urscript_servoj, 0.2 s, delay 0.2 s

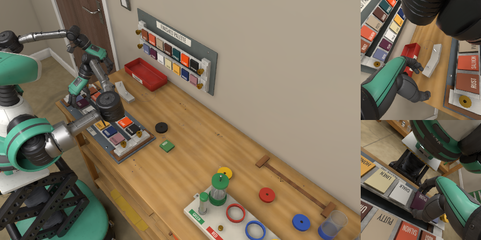R joints 110 10 -91 88 133 -98 -100, 363 55 60, -1 0 -100, -100 -1 1, 46, tips 15 15 124, 24 76 125, 7 76 125, -10 43 56, -22 42 51. L joints 116 60 -90 106 101 -61 -4, 544 151 113, 0 0 -100, -64 77 0, 58, tips 15 -10 125, 24 -83 125, 6 -83 125, -10 -40 66, -22 -39 60. Torso joints 159. Base. Camera 28 -1029 1042, 45 51 -73, 74 -67 -1
servoj([1.9137, 0.1776, -1.5818, 1.5322, 2.3128, -1.7152, -1.7506]) # right
rq_move(134) # right
set_thumb([0.015, 0.015, 0.124]) # right
set_index([0.024, 0.076, 0.125]) # right
set_middle([0.007, 0.076, 0.125]) # right
set_ring([-0.010, 0.043, 0.056]) # right
set_little([-0.022, 0.042, 0.051]) # right
servoj([2.0296, 1.0399, -1.5746, 1.8496, 1.7686, -1.0716, -0.0621]) # left
rq_move(101) # left
set_thumb([0.015, -0.010, 0.125]) # left
set_index([0.024, -0.083, 0.125]) # left
set_middle([0.006, -0.083, 0.125]) # left
set_ring([-0.010, -0.040, 0.066]) # left
set_little([-0.022, -0.039, 0.060]) # left
set_torso([0.159])
set_base([0.000, 0.000, 0.0000])

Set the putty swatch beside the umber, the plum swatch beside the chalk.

servoj([1.8990, 0.1804, -1.5889, 1.5374, 2.2973, -1.7056, -1.7558]) # right
rq_move(172) # right
set_thumb([0.015, 0.020, 0.124]) # right
set_index([0.024, 0.073, 0.125]) # right
set_middle([0.006, 0.073, 0.125]) # right
set_little([-0.021, 0.041, 0.051]) # right
set_thumb([0.015, -0.010, 0.124]) # left
set_middle([0.006, -0.084, 0.125]) # left
set_little([-0.021, -0.039, 0.060]) # left
set_base([0.000, 0.000, 0.0002])
